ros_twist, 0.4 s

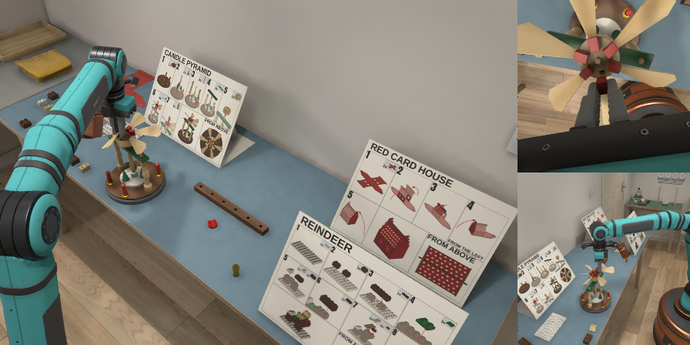R 761 283 247, -3 5 -100, 11 -99 -6, 12. Base. Camera -66 -524 1081, 68 29 -68, 40 -91 1

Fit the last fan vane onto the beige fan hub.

twist: {linear: {x: 0.000, y: 0.001, z: -0.002}, angular: {x: -0.01, y: 0.02, z: -0.01}}
gripper: {position: 0.000}
cmd_vel: {linear: {x: 0.000, y: 0.000}, angular: {z: 0.000}}
